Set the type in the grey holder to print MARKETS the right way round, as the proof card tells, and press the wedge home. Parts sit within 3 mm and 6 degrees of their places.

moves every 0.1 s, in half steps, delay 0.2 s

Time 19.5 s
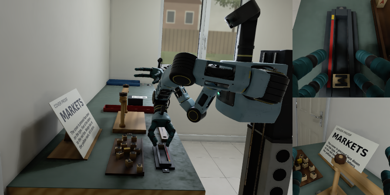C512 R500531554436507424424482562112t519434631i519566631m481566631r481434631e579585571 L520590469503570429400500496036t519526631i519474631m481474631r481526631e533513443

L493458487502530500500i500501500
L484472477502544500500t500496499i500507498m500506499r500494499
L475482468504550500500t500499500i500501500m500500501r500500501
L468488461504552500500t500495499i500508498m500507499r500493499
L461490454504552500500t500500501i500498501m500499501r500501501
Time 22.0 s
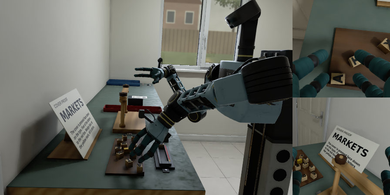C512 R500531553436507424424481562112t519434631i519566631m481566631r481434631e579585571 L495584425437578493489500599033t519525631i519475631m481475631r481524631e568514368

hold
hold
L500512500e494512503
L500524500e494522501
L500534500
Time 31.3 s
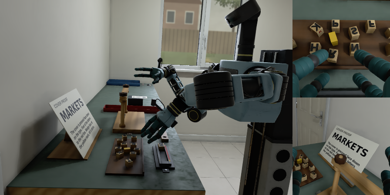C512 R500531554436507424424482562112t519434631i519566631m481566631r481434631e579584570 L503581462432574494491500600033t519524631i519475631m481476631r481524631e542523391

L489498493498448504500
L489498493498448502500e472498561
Re498500498 L487498493498448502500e474482561
L489500491498446502500e476470565
L489500491498446502500e480456562
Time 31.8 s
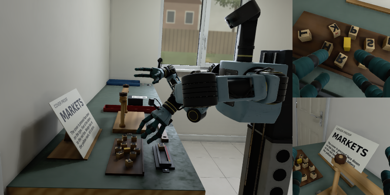C512 R500531554436507424424482562112t519434631i519566631m481566631r481434631e579585571 L501581460438572470457500590033t519524631i519475631m481476631r481524631e536523402

L489498491498448502500e483458568
L487498493498448502500e487456568
L487498493498448502500e490456565
L489500493500448502500e494458565
L489498493500448502500e498460560
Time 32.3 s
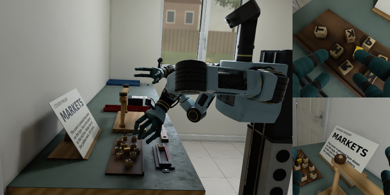C512 R500531554436507424424481562112t519434631i519566631m481566631r481434631e579585570 L498581458451571449428500569033t519524631i519475631m481476631r481524631e533515415

L489498493500448502500e498472560
L487500493498446502500e497492555
L487502491498446502500e497506549
L489506491498448500500e499508546
L489512493498454500500e498514544
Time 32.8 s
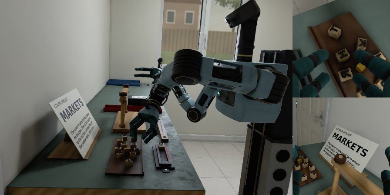C512 R500531554436507424424482562112t519434631i519566631m481566631r481434631e579585570 L496582457472570434408500539033t519524631i519475631m481476631r481524631e532511426

L491516495500460500500
L496514496500472502500
hold
hold
L502500498
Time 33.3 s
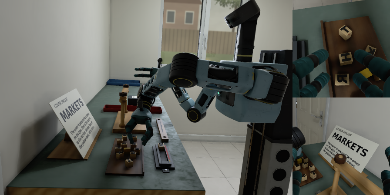C512 R500531554436507424424482562112t519434631i519566631m481566631r481434631e579585570 L495584456489569429401500515033t519524631i519475631m481476631r481524631e532514432

hold
hold
L502514498
L502526498
L502536498
L504534498
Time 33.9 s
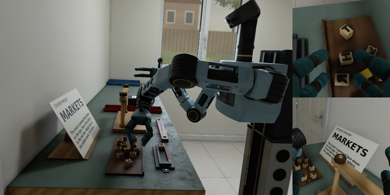C512 R500531554436507424424482562112t519434631i519566631m481566631r481434631e579585570 L495585456489569429401499515033t519524631i519475631m481476631r481524631e532514432

L504524498
hold
hold
Lt500494500i500506500m500506500r500494500
hold
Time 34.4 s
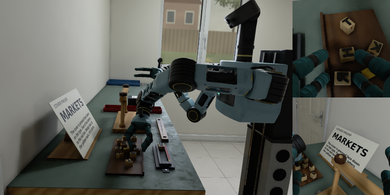C512 R500531554436507424424482562112t519434631i519566631m481566631r481434631e579585570 L495590456489569429401499514033t519524631i519475631m481476631r481524631e531517433

Lt500495500i500506500m500506500
Lt500496499i500505499m500506499r500495499
L502496498t500493497i500511496m500511496r500489496
L502480498t500499500i500501500m500501500r500498500
L502458498500502500500t500502501m500501500r500498500
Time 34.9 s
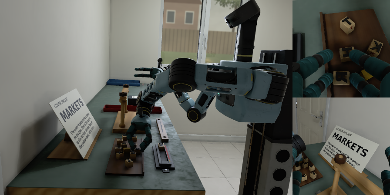C512 R500531554436507424424482562112t519434631i519566631m481566631r481434631e579585570 L495590456489569429401499515015t519516630i519484630m481482631r481519631e531517433

L500436498500510500500
L496420498500522500500
L494410499500534498500m500502499
L492406501500544498500i500499500r500497499
L492408501500548500500
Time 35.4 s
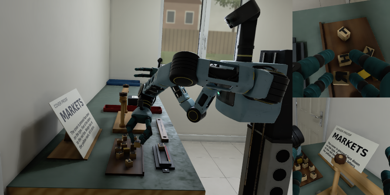C512 R500531554436507424424482562112t519434631i519566631m481566631r481434631e579585570 L494579456483570430403500524018t519518631i519483631m481481632r481519632e532510430

L490414501500552500500m500503499r500496499
L490420503498552500500
L490424505498552500500
L491430507498552500500m500504499
L493434507500552500500r500496499
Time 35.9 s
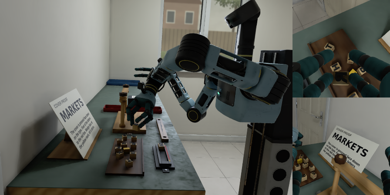C512 R500531554436507424424482562112t519434631i519566631m481566631r481434631e579585570 L491562457460570440417500555019t519518631i519482631m481481631r481518631e536497422

L493438507500552500500
L493442507500552500500
L493446507500552500500m500505499
L493450509500554500500
L495456511500554500500
